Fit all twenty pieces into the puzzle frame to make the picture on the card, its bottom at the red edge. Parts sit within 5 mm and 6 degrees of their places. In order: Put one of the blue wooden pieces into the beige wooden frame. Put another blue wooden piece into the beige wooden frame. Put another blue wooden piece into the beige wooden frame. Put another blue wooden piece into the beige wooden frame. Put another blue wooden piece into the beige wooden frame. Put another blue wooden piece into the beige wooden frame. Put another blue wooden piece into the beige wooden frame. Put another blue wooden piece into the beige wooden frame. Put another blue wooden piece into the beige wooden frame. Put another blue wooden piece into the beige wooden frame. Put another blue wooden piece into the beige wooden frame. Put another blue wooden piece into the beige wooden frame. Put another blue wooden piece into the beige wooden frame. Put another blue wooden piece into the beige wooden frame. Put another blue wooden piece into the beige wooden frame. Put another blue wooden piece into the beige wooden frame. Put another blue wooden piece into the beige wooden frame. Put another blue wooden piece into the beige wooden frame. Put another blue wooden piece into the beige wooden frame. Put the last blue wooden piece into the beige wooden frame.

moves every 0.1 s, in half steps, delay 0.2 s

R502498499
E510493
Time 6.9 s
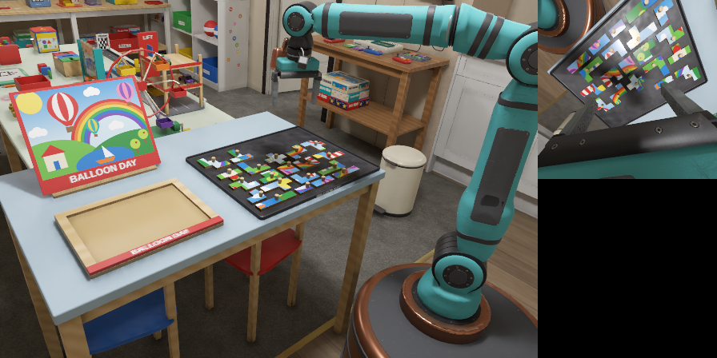C530 R524604539500600500404500471110

E535475
E566453
E590435
E595432
E576446
hold
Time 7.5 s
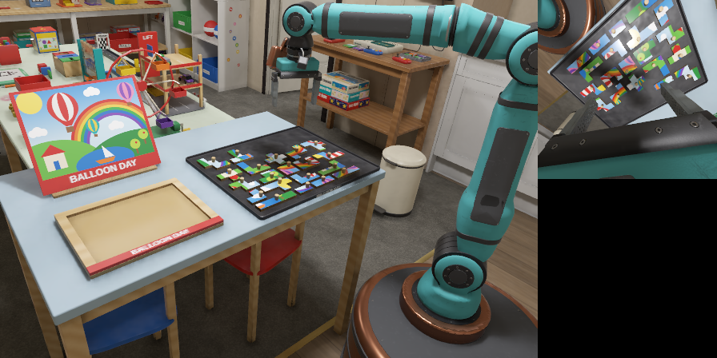C530 R524605539500600500404500471110

hold
hold
hold
hold
hold
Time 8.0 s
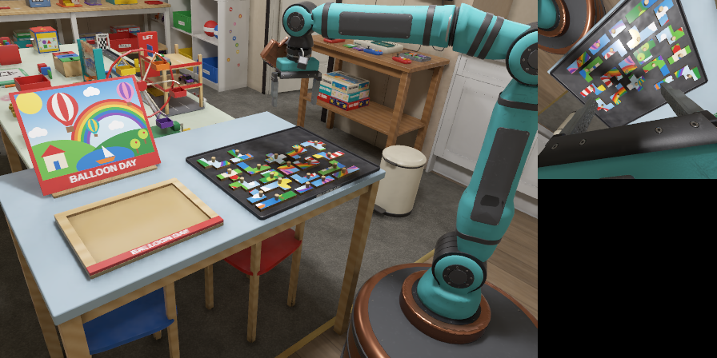C530 R524605539500600500404500471110

hold
R508508494500498500460
R516522488500494500460
R535552475500486500460
R551580464500478500460
R566606454500472500460
R572622448501470503479
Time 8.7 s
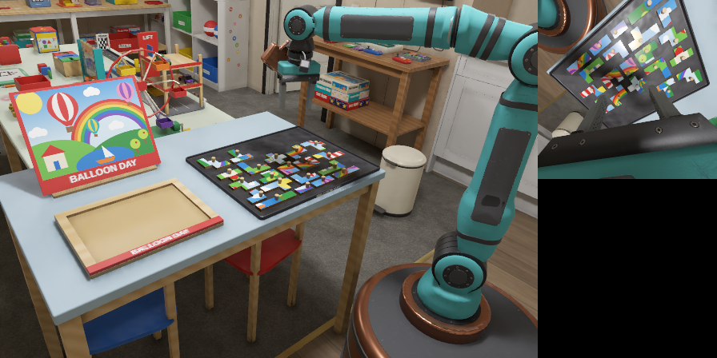C530 R526608538500600500405500468064

R577630445499468502500
R577630443500468500500
R576626445500468500500
R569616450500470500500
R555590462500476500500
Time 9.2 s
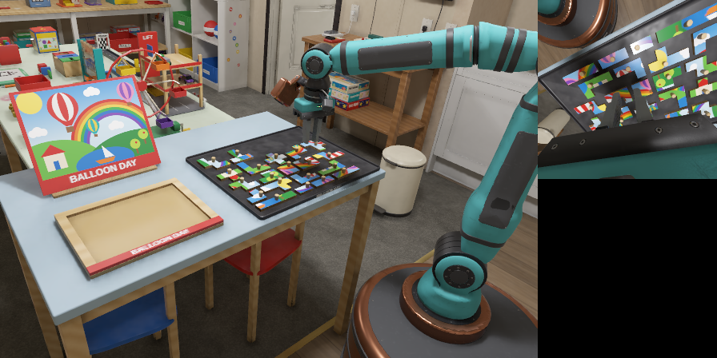C530 R539631528500600500414500450023

R538562473500484500500
R522532484
hold
hold
hold
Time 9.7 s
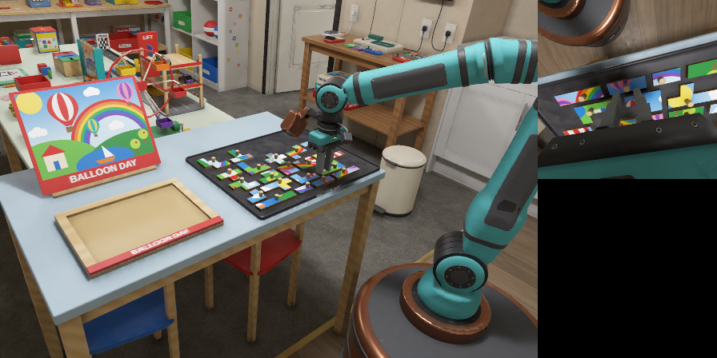C530 R549649521500600500422500437023

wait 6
R504496498
hold
hold
R501498498
hold
hold
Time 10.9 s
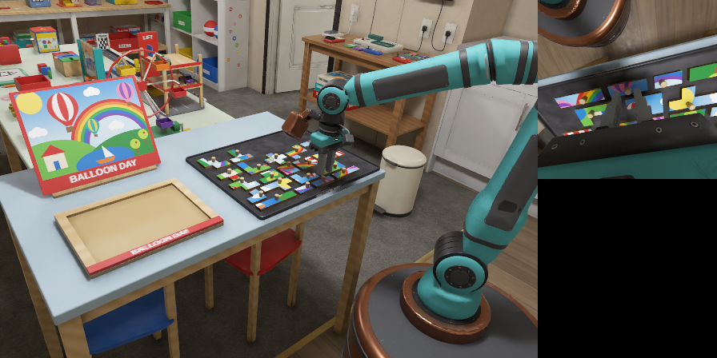C530 R550649520500600500422500437023

R501514498
R500530497
R500538497
R500532497500500503496
R501520498
R503510500
R503504500500500500500
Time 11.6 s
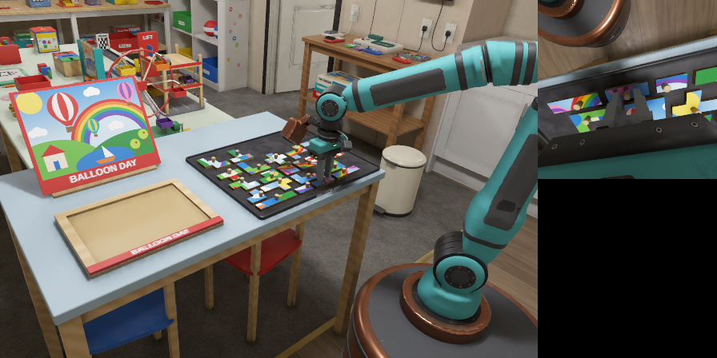C530 R550654520500600500422500437018

R501502498500500500482
R501500498
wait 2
R501496498
R501484498
R500466497
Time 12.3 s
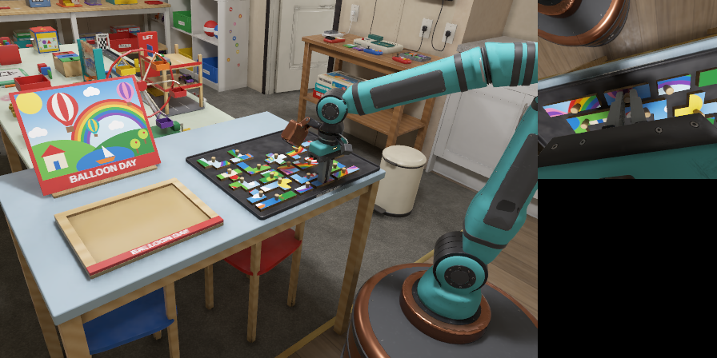C530 R550656520500600500422500437011

R488446496
R471434492
R432434485
R396442479
R362462472
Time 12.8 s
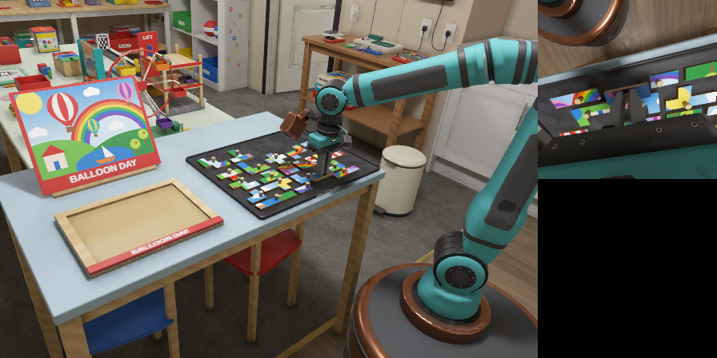C530 R547648520499600500422500437011

R342480469
R333492467
R332498466
R330498465
R330500465
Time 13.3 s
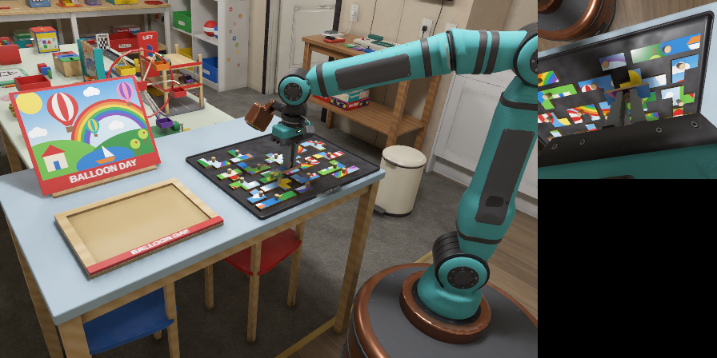C530 R520642514500600500422500437011

R330500465
R332500466
R332498466
R332498466
R332498466
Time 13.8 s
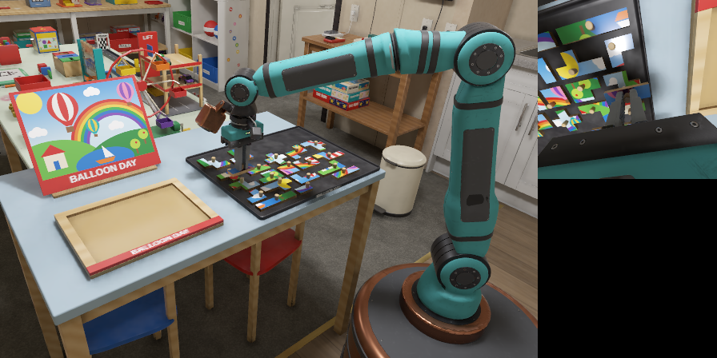C530 R486642508500600500422500437011

R333500464
R339500467
R352502469
R382510476
R420522484
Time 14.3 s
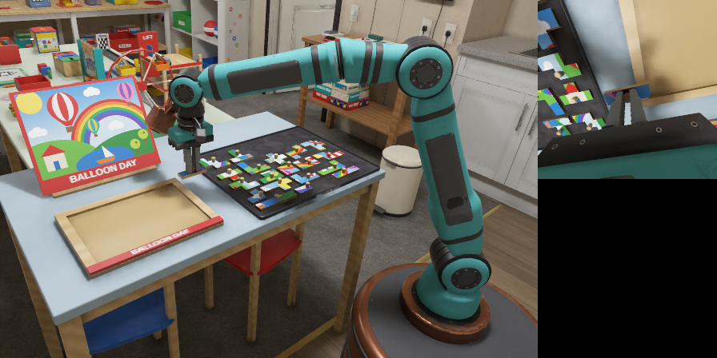C530 R452643501500600500422500437011

R458534489
R484538495
R497532497
R500524500
hold
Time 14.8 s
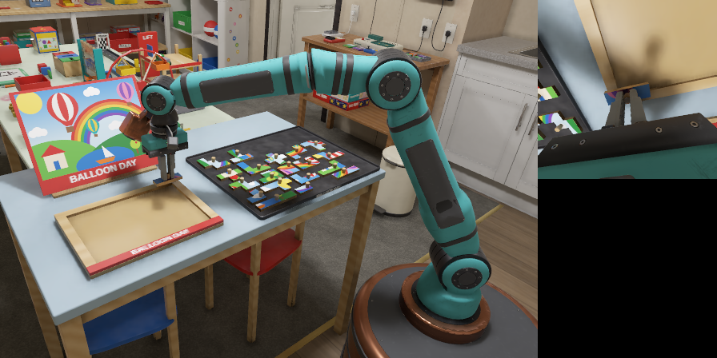C530 R439648499500600500422500437011

hold
R501500498
hold
hold
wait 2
R500500497
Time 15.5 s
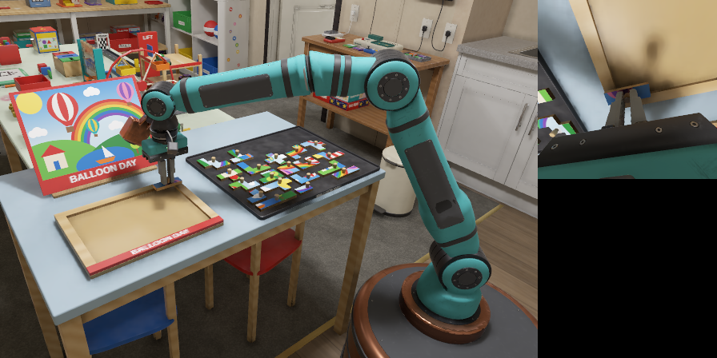C530 R439651499500600500422500437011

R499504494
R498508493
R498510496
R500510500
R503508503
R502510504500500500500
R502512504
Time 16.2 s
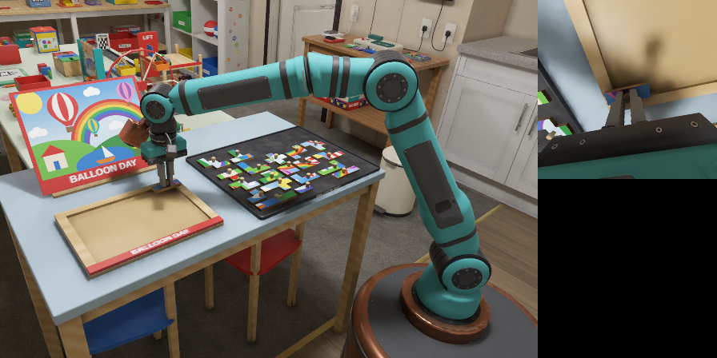C530 R438652498500600500422500437011

hold
hold
R503510503
hold
hold
R503498503
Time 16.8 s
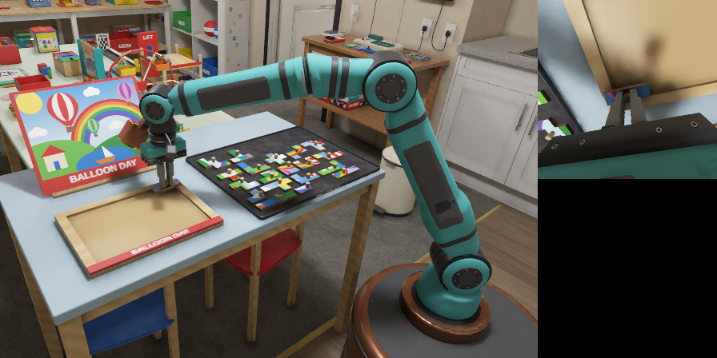C530 R438653498500600500422500437011

R503488503
R504486501
R504484495
hold
hold
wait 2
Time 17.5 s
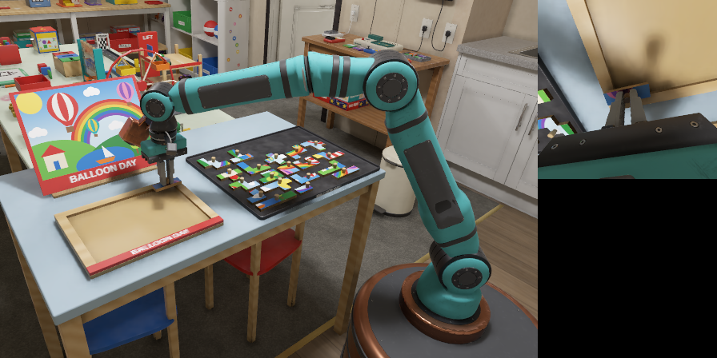C530 R438651498500600500422500437011

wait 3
R503504500503500503500
R502510501505500504500
R502514501
R502512504
R502510504
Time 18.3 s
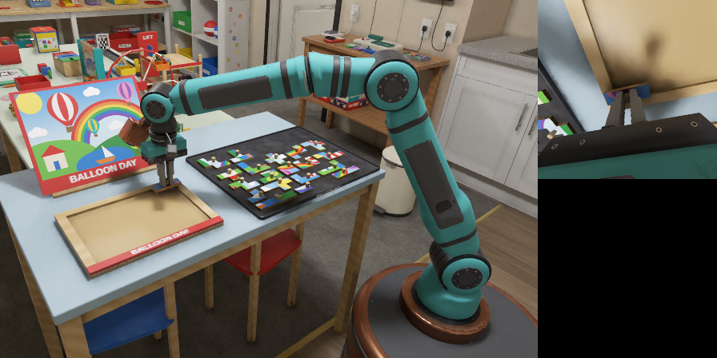C530 R438652498499600501422500437011

R502512504
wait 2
R502500504
R503490503
R503488500500500503500
R504486495
hold
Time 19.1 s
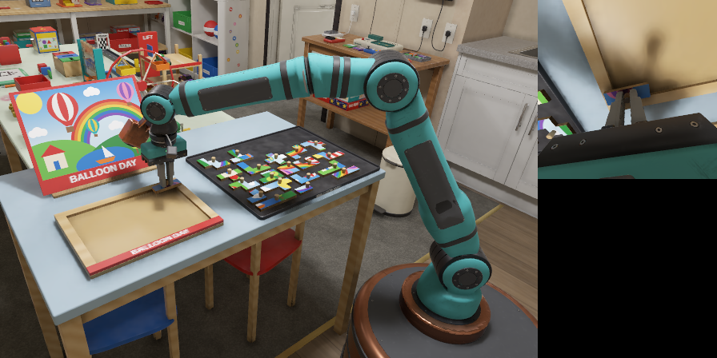C530 R438653499499600502422500437011

hold
hold
R501496498
hold
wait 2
R501504498
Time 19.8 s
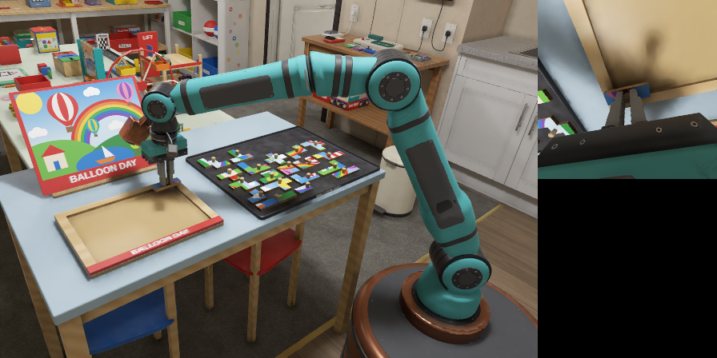C530 R438651498498600502422499437011

R501510498
R502514501
R502512504
R502510504
R502512504
R502514504
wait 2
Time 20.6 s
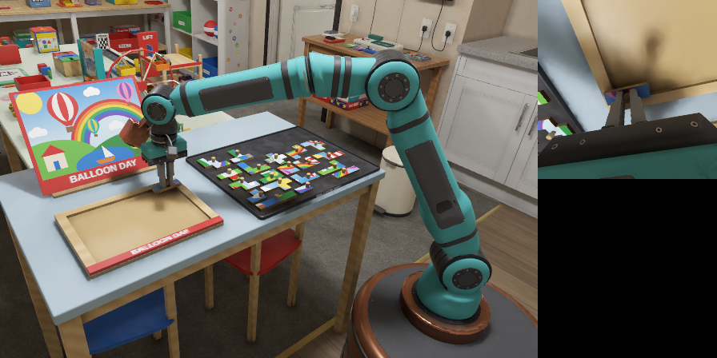C530 R438653498498600502422500437011

R502502504
R502492504
R502488501
R502488494
hold
R502492494
hold
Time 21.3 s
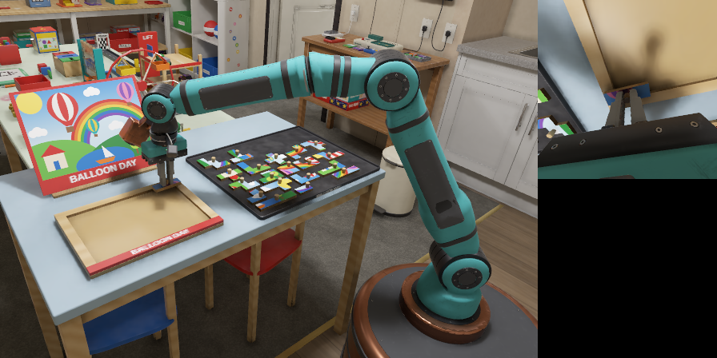C530 R438652499498600502422499437011

hold
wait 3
R495496493500502500500
R489496488
R483498483
R481498482500502500500
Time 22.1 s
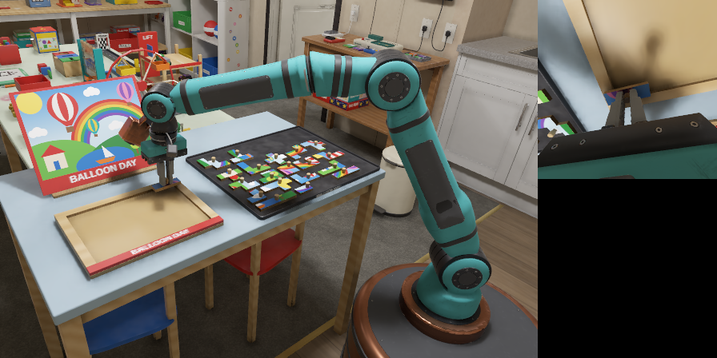C530 R438651498498600502422499437011

hold
R494496492
hold
hold
hold
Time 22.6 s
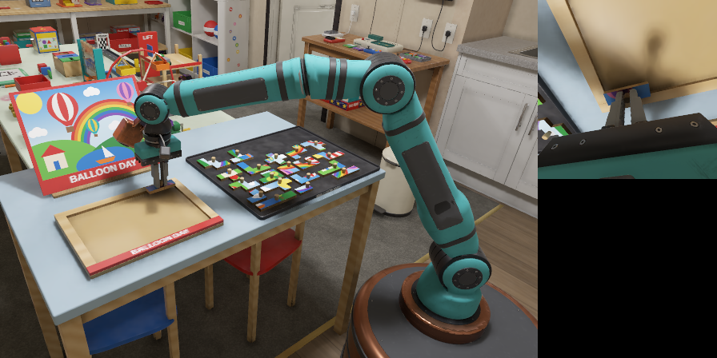C530 R434652495498600502421500438011

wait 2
R503502500
R503508500
R502512501
R502512501
R502510504
R503506503
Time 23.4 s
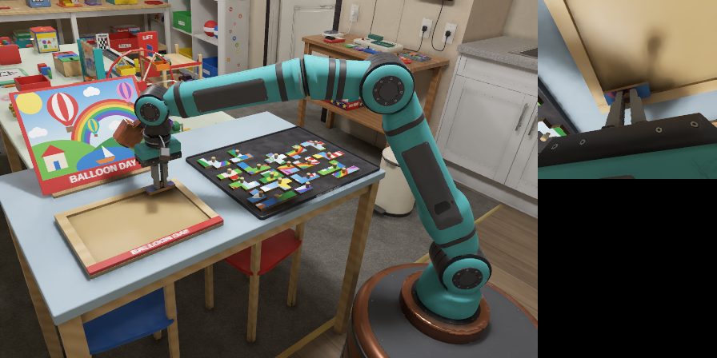C530 R434653495498600502421499438011

R502504501
hold
hold
R502500501500500500510
R502500501500500500507
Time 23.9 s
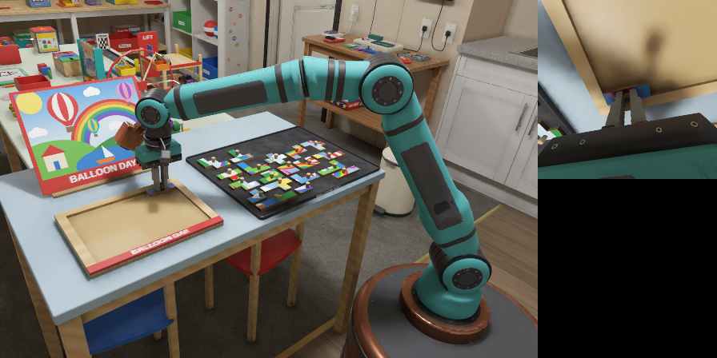C530 R434655496498600502421499438011

hold
hold
R501488498
R501466498
R508446499
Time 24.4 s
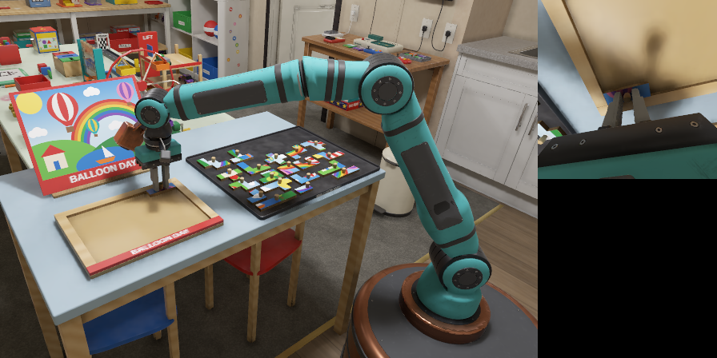C530 R434655496498600502421499438018

R523434503
R551440513500500500504
R586452524
R621468535
R648482541
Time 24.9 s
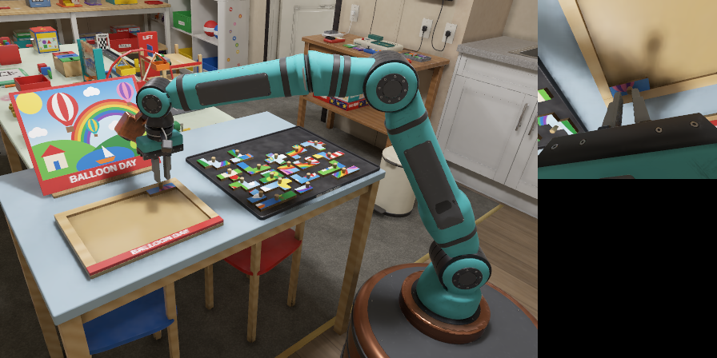C530 R438646497498600502421499438022

R661492544
R665498545
R667502546500498497500
R667502546
R667504546
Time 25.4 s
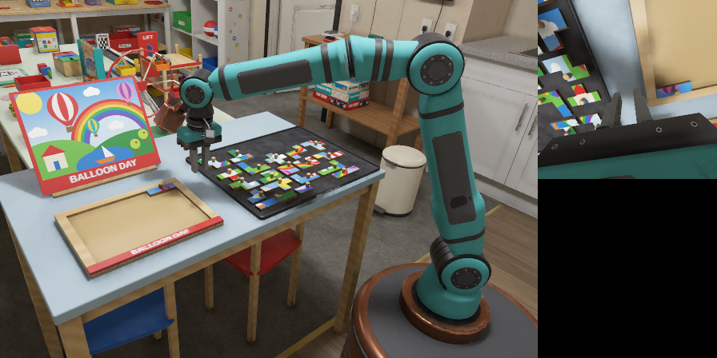C530 R463643505497600502421499438022

R668504545
R669504546
R668504545
R668504548
R666504547500500497500
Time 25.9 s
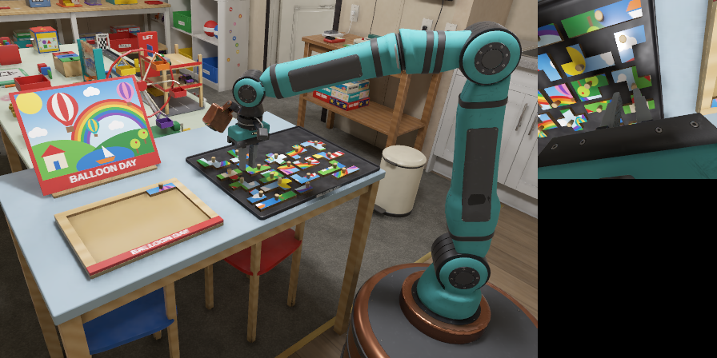C530 R496644514498600501422499438022

R666502546
R667502546
R667502546498498499500
R668500547
R664504546
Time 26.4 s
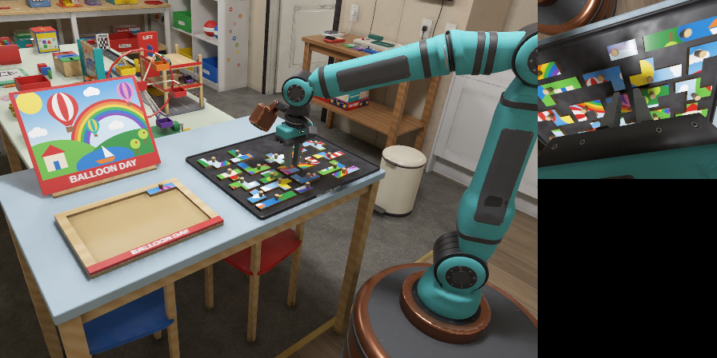C530 R529646523499600501422500438022

R655510544
R633518536
R599518527
R561514517
hold
